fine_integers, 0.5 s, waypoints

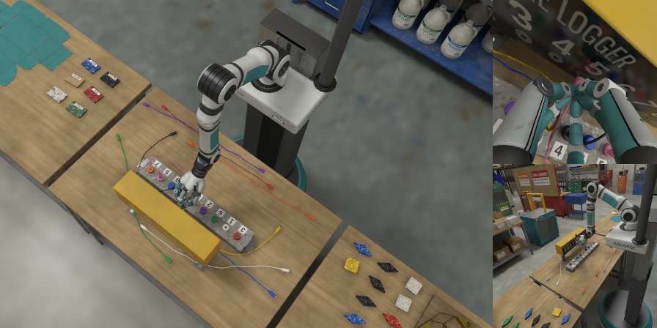R 588 -3 160, 69 1 -72, -23 -95 -23, 8, tips 0 -12 144, 9 -4 143, 6 9 144, -6 11 145, -11 -6 144. Base. Camera 1022 525 1965, -37 -22 -90, -61 79 6
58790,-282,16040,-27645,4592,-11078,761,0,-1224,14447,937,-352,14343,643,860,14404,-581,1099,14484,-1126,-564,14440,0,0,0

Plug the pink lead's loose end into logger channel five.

59721,-181,16350,-27645,4572,-11170,0,0,-865,14249,476,-153,14057,284,393,14095,-218,315,14095,-537,-113,14051,14,-6,0
